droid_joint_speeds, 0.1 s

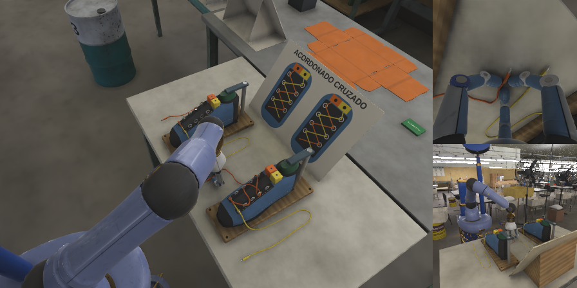R joints 12 50 48 95 -43 56 -41, 525 175 -1, -1 0 -100, -5 100 0, 15, tips 0 -15 132, 13 8 132, -13 8 132. Torso joints 454. Base. Camera 279 -277 856, 31 53 -79, 86 -50 0

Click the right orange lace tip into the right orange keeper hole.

[0.01, -0.02, 0.00, 0.03, 0.00, -0.02, 0.01, 0.90, 0.000, 0.022, -0.007, -0.010, -0.010, -0.001, 0.000, 0.000, 0.000, 0.000, 0.000, 0.000, 0.00]
